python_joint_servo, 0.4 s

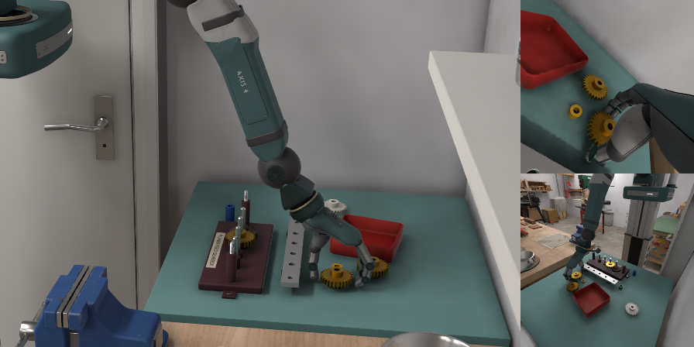R joints 5 86 72 -15 0, 678 -42 19, 0 0 -100, 100 -9 0, 67, tips 15 6 125, 21 87 125, 4 88 126. Torso joints 936. Camera 639 -1455 775, -7 93 -37, 100 9 3
arm.servo_j([0.091, 1.508, 1.257, -0.268, -0.004])
arm.gripper.move(0.067)
arm.move_thumb(0.015, 0.006, 0.125)
arm.move_index(0.021, 0.087, 0.125)
arm.move_middle(0.004, 0.088, 0.126)
torso.move(0.936)

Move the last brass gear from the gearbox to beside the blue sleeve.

arm.servo_j([0.080, 1.312, 1.491, -0.308, 0.001])
arm.move_index(0.021, 0.088, 0.125)
